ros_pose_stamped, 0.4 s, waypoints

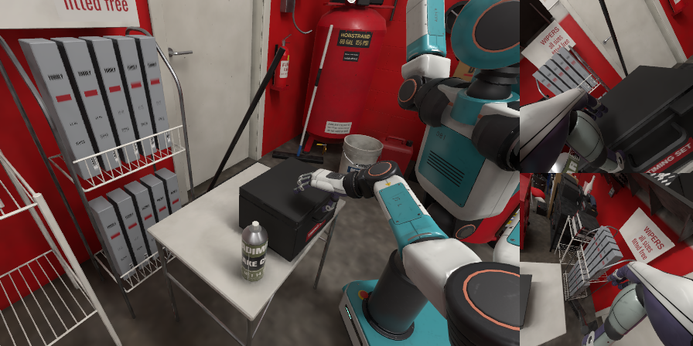R 426 -457 1302, 0 0 -100, 100 0 0, 93, tips 15 -10 122, 21 103 119, 4 105 123, -13 105 119, -28 101 98. L 388 -68 791, 22 -26 -94, -62 71 -34, 72, tips 15 -4 122, 21 -91 122, 4 -92 123, -12 -92 120, -28 -91 103. Camera 631 474 1237, -13 -83 -55, -99 12 5
right_pose: {position: {x: 0.4258, y: -0.4574, z: 1.3017}, orientation: {x: 0.707, y: 0.707, z: 0.001, w: 0.001}}
right_gripper: {position: 0.0931}
right_thumb: {thumb_x: 0.0148, thumb_y: -0.0097, thumb_z: 0.1220}
right_index: {index_x: 0.0213, index_y: 0.1034, index_z: 0.1191}
right_middle: {middle_x: 0.0039, middle_y: 0.1051, middle_z: 0.1229}
right_ring: {ring_x: -0.0126, ring_y: 0.1054, ring_z: 0.1195}
right_little: {little_x: -0.0284, little_y: 0.1015, little_z: 0.0984}
left_pose: {position: {x: 0.3877, y: -0.0684, z: 0.7908}, orientation: {x: -0.344, y: 0.923, z: -0.161, w: 0.059}}
left_gripper: {position: 0.0720}
left_thumb: {thumb_x: 0.0150, thumb_y: -0.0043, thumb_z: 0.1223}
left_index: {index_x: 0.0209, index_y: -0.0912, index_z: 0.1224}
left_middle: {middle_x: 0.0040, middle_y: -0.0915, middle_z: 0.1229}
left_ring: {ring_x: -0.0124, ring_y: -0.0917, ring_z: 0.1197}
left_little: {little_x: -0.0280, little_y: -0.0914, little_z: 0.1034}

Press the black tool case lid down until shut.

right_pose: {position: {x: 0.4255, y: -0.4573, z: 1.3021}, orientation: {x: 0.707, y: 0.707, z: 0.001, w: 0.001}}
left_pose: {position: {x: 0.3895, y: -0.0683, z: 0.8677}, orientation: {x: -0.239, y: 0.964, z: -0.113, w: 0.030}}
left_gripper: {position: 0.0931}
left_thumb: {thumb_x: 0.0150, thumb_y: 0.0089, thumb_z: 0.1223}
left_index: {index_x: 0.0210, index_y: -0.1025, index_z: 0.1197}
left_middle: {middle_x: 0.0040, middle_y: -0.1054, middle_z: 0.1230}
left_ring: {ring_x: -0.0124, ring_y: -0.1055, ring_z: 0.1198}
left_little: {little_x: -0.0280, little_y: -0.1010, little_z: 0.0988}
